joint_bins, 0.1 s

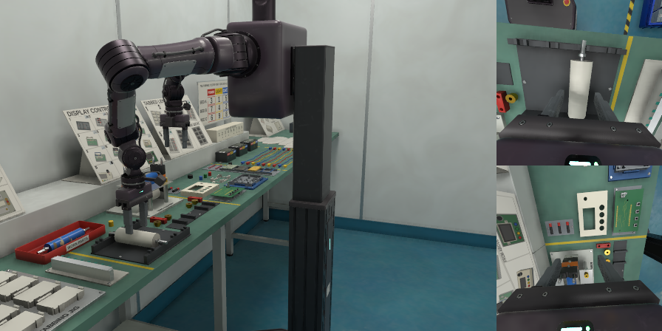R joints 101 37 -115 97 -70 6 58, 495 -184 214, 0 0 -100, -100 0 0, 70. L joints 83 68 -125 113 -52 -18 130, 335 309 68, 0 0 -100, 1 100 0, 58. Torso joints 850. Base. Camera -420 1302 525, 37 -90 -22, -93 -38 -1

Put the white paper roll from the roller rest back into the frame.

128 128 128 128 128 128 128 162 121 123 128 121 135 127 126 134 128 128 128 128
